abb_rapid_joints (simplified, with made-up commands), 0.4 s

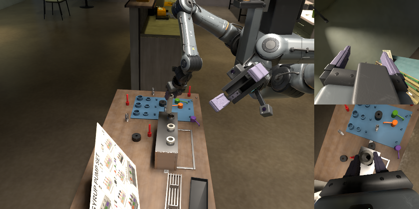R joints 122 4 -131 122 -73 9 87, 391 -177 1034, 15 -48 -87, -95 -31 0, 40. L joints 20 130 -5 130 -65 -63 116, 434 584 1490, 64 74 22, 55 -25 -80, 94. Torso joints 478. Base. Camera 671 1030 1748, -14 -84 -53, -99 15 3
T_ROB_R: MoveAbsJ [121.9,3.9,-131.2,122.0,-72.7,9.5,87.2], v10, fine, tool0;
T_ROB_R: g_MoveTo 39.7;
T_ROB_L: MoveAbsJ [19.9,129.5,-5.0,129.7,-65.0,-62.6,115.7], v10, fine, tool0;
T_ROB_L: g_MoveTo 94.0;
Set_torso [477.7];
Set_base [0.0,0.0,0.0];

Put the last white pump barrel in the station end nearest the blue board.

T_ROB_R: MoveAbsJ [120.8,1.1,-129.4,120.4,-73.5,11.3,88.5], v60, fine, tool0;
T_ROB_R: g_MoveTo 33.3;
T_ROB_L: MoveAbsJ [19.9,129.5,-4.9,129.7,-65.1,-62.6,115.8], v10, fine, tool0;
Set_base [0.0,-0.1,0.0];
